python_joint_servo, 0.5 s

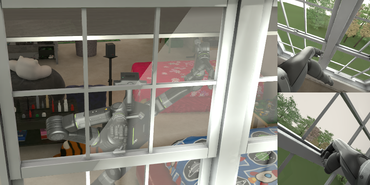R joints 39 124 6 131 59 -93 77, 291 -490 1427, 43 -60 -67, 40 -55 74, 0, tips 21 44 80, 18 51 125, 6 44 74, -10 40 66, -22 38 60. L joints 130 28 -58 67 -69 90 -113, 388 54 1568, -17 -73 -67, -98 20 3, 96, tips 15 12 123, 21 -106 124, 4 -106 125, -13 -107 122, -28 -104 102. Torso joints 355. Camera 980 -1544 2209, -47 79 -39, 85 52 3
right.servo_j([0.683, 2.168, 0.110, 2.281, 1.026, -1.616, 1.335])
right.gripper.move(0.000)
right.move_thumb(0.021, 0.044, 0.080)
right.move_index(0.018, 0.051, 0.125)
right.move_middle(0.006, 0.044, 0.074)
right.move_ring(-0.010, 0.040, 0.066)
right.move_little(-0.022, 0.038, 0.060)
left.servo_j([2.274, 0.493, -1.014, 1.175, -1.197, 1.566, -1.964])
left.gripper.move(0.096)
left.move_thumb(0.015, 0.012, 0.123)
left.move_index(0.021, -0.106, 0.124)
left.move_middle(0.004, -0.106, 0.125)
left.move_ring(-0.013, -0.107, 0.122)
left.move_little(-0.028, -0.104, 0.102)
torso.move(0.355)

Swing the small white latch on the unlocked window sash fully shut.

right.servo_j([1.393, 2.035, -0.341, 2.216, 1.225, -1.335, 0.807])
right.move_index(0.018, 0.040, 0.122)
right.move_ring(-0.010, 0.040, 0.067)
left.servo_j([2.275, 0.492, -1.015, 1.180, -1.198, 1.564, -1.959])
torso.move(0.356)
